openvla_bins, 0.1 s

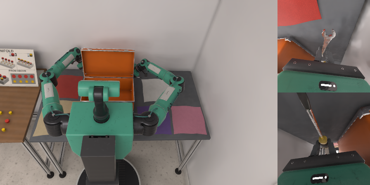R -106 -142 1749, -78 42 46, 5 77 -63, 27. L -413 -177 1753, 48 69 54, 33 -71 62, 13. Base. Camera 1329, 8 -64 -77

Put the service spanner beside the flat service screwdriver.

132 128 128 128 128 128 1 126 128 127 128 128 128 0 128 128 128
